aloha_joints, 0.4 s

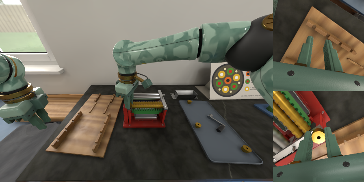R joints 130 2 -112 80 152 -93 28, 478 28 1069, 0 0 -100, -92 38 0, 23. L joints 128 74 -104 122 146 -121 15, 388 341 1061, 0 1 -100, 97 26 0, 22. Torso joints 296. Base. Head -1 34. Camera 170 -2 1349, 83 -1 -56, -1 -100 0
[2.236, 1.290, -1.817, 2.135, 2.543, -2.119, 0.263, 0.20, 2.261, 0.036, -1.960, 1.403, 2.655, -1.616, 0.495, 0.21, 0.296, 0.000, 0.000, 0.000, -0.011, 0.600]

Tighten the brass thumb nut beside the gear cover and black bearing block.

[2.234, 1.290, -1.817, 2.130, 2.541, -2.118, 0.259, 0.20, 2.265, 0.030, -1.965, 1.396, 2.653, -1.600, 1.397, 0.12, 0.295, 0.000, 0.000, 0.000, -0.011, 0.600]
